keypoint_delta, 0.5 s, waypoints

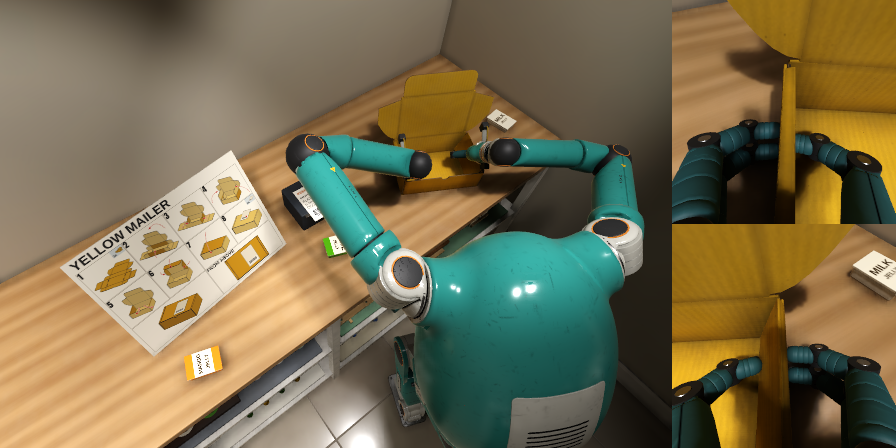R 403 949 854, -9 74 66, 99 0 14, 23, tips 0 -30 131, 12 10 130, -12 10 129. L 180 957 819, -9 74 66, 99 -1 15, 4, tips 0 11 128, 12 -10 130, -12 -10 129. Base. Camera 976, 0 85 53, 100 0 0

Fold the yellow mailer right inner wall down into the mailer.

R500501501522499503477499497t500522488i500480492m500481491 L500510500495501499504501500t500484490i500514492m500513493 B500500500
